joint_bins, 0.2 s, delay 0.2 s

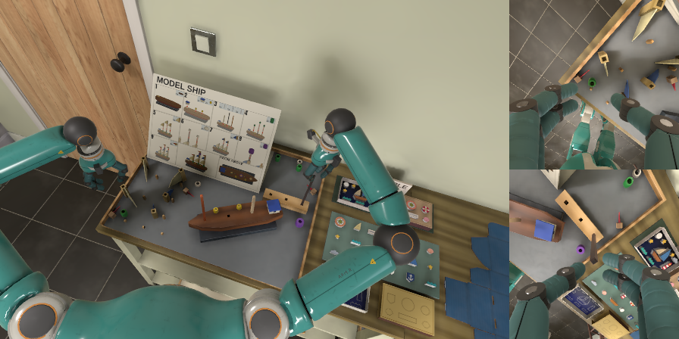R joints 140 95 -94 91 110 -103 83, 488 -405 1047, 1 0 -100, 55 -83 0, 20, tips 0 -19 146, 12 18 147, -12 18 146. L joints 127 78 -81 106 -70 94 -13, 487 220 984, 1 0 -100, 35 -94 0, 40, tips 0 29 146, 12 -28 147, -12 -27 147. Torso joints 377. Base. Camera -24 -144 1839, 55 -8 -83, -2 -100 8

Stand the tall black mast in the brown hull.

117 132 126 137 124 142 130 41 128 128 128 128 128 128 128 128 128 128 128 128 128 128 128 128 81 128 128 128 128 128 128 128 128 128 128 128 128 128
